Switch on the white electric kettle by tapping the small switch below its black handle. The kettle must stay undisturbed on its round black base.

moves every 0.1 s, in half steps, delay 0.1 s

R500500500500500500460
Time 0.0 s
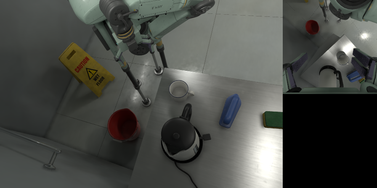C563 R453652358500600500589500546120e518636402

R509502499500500500460
R520504498497500501460e508508520
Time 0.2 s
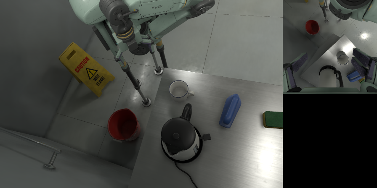C563 R453652358500600500589500546120e518636402

R544510494495502502460e515518541
R571514491493502502460e520528560
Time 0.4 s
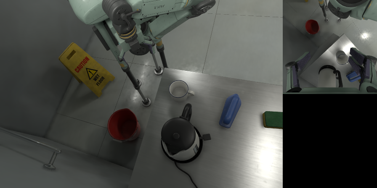C563 R456652358499600499589501546104e519637403

R595518482490502503460e523540567
R605518477490502503460e522544565
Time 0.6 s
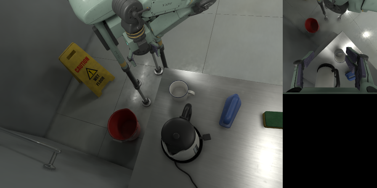C563 R461654357498600497589503545091e521640409

R607518472490502503460e520544551
R611518467489502502460e520546539
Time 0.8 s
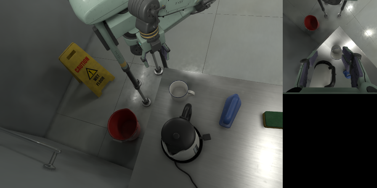C563 R475656354496600493590507544068e523644416

R607518459489502502460e512532538
R605520454489504502460e497508546
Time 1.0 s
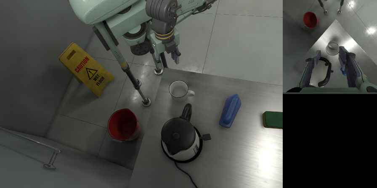C563 R486658351494599489590510543050e525649420

R602520449489504502460e495502532
R603520442487502502464e507518505
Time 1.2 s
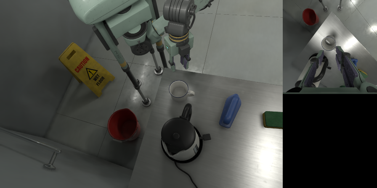C563 R497660346493599486590512541032e525651424

R595522433487502502500e517530474
R588524425489502502500e520530460
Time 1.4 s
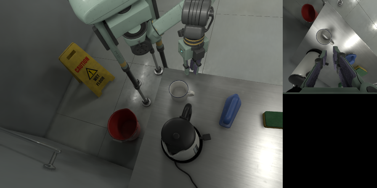C563 R507662340491598482590515540014e526652425

R578526417489502502500
R568530409487502502500
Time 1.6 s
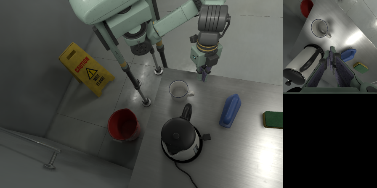C563 R514664335490597479590517539000e528655421

R552534406487502502500
R538534403489502501500
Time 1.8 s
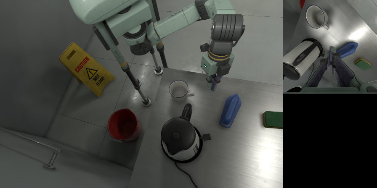C563 R523668323488596474591521537000e530658416

R520532412491502501500
R507528424491502501500
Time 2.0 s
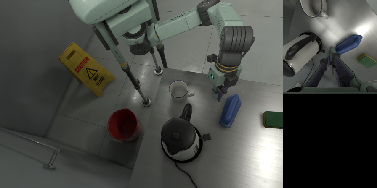C563 R526672314487595472591523535000e531661409

R500520445
R497512465
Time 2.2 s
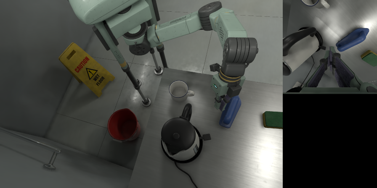C563 R527674308486594470591524534000e532663404

R498506482
R499502491
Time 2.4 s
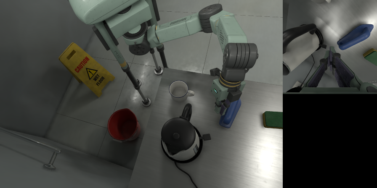C563 R526676304487594469591524534000e532663401

hold
hold
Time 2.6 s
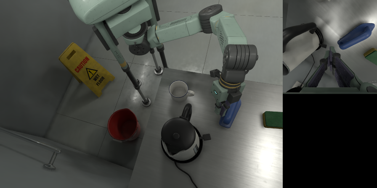C563 R526676304487594469591524534000e532663401

hold
R497508490
R492516480
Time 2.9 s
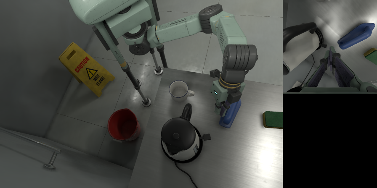C563 R526676303487594469591524534000e532663401

R484532461
R477544445
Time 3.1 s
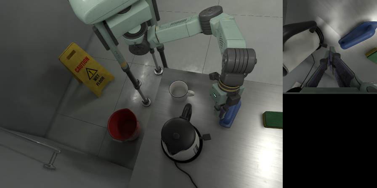C563 R525678301487594469591524534000e532664399

R474554434
R474554434
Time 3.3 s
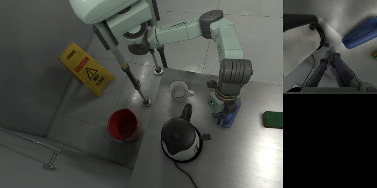C563 R523683295487594469591524534000e532666395

R476554441
R479554450
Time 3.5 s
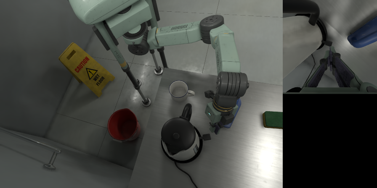C563 R520689288487594469591524534000e531668390

R485548463
R490544473
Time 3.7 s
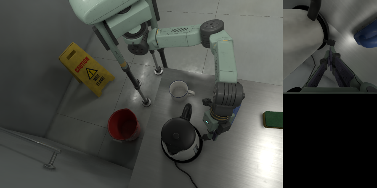C563 R518694283487594469591524534000e531670386

R494538485
R498532493
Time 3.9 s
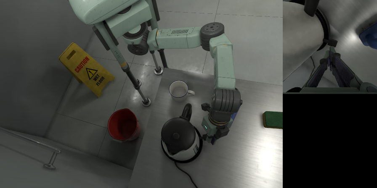C563 R518699281487594469591524534000e531672384

R501528498
R500526500
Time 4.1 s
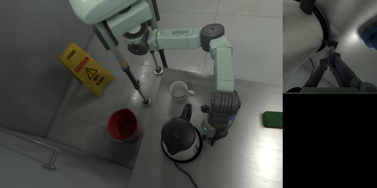C563 R517701280487594469591524534000e531674384

R499520502
R500518500
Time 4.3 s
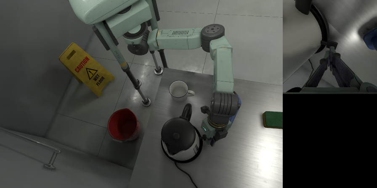C563 R517704280487594469591524534000e532675384

R500510500
hold
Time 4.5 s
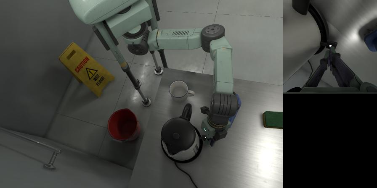C563 R517705280487594469591524534000e532676385

hold
R500496500500500500500
R502486501
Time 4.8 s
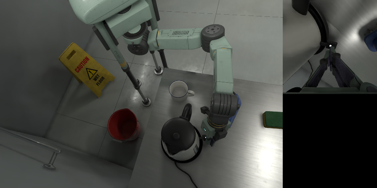C563 R517705280487594469591524534000e532676385

R507464505
R513444511
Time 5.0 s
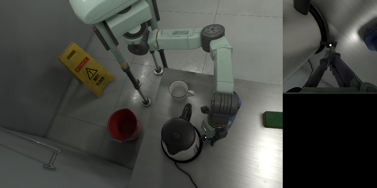C563 R517704280487594469591524534000e532676385

R525428519
R537424528500500500540
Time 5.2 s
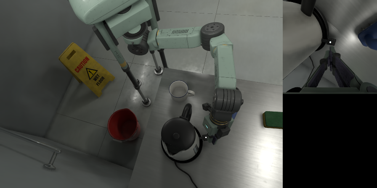C563 R519697282487594469591524534000e531673385

R547420535500500500540
R552424539500500500540
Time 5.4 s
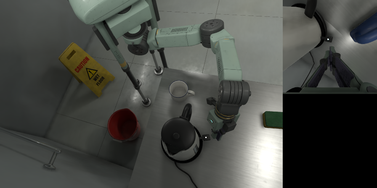C563 R522691284487594469591524534000e531669386

R554428540500500500540
R556430541500500500540
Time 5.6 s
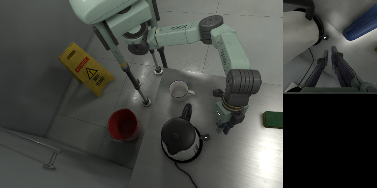C563 R527683288487594468591524534009e530666388

R552438539500500500540
R547446535501500498540
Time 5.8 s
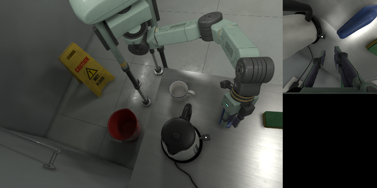C563 R535674293486594468591525534031e530662390

R537460528501500498540
R528466522500498500540
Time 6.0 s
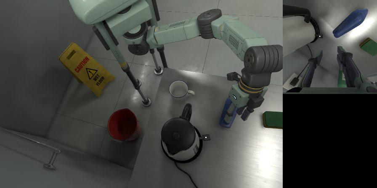C563 R539669297487594468591524534049e529659391

R520478515500498500540
R514486509500500500540
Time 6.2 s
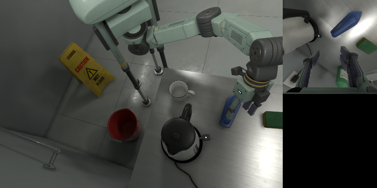C563 R542666299487594468591525534067e528657391

R506494502500500500540
R500500500500500500540
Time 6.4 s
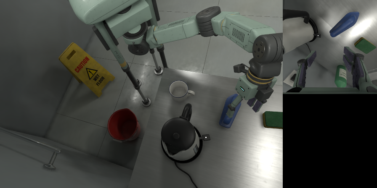C563 R543664300487594468591525534084e528656391

hold
R500500500
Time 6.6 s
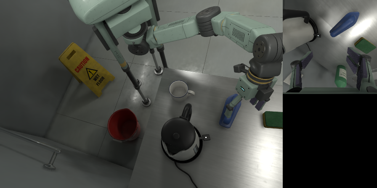C563 R543664300487594468591524534102e528656391

hold
hold
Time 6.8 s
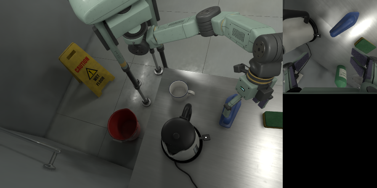C563 R543664300487594468591524534119e528656391

hold
hold
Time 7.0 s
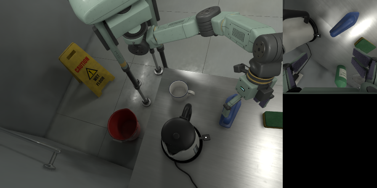C563 R543664300487594468591524534120e528656391

hold
hold
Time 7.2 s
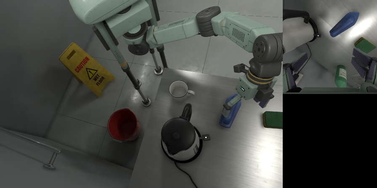C563 R543664300487594468591524534120e528656391

hold
hold
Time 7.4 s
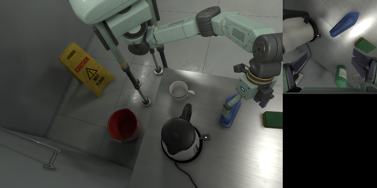C563 R543664300487594468591524534120e528656391

hold
hold
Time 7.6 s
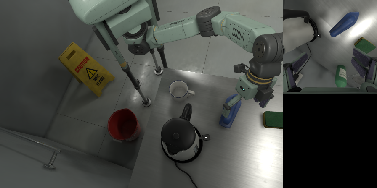C563 R543664300487594468591524534120e528656391

done
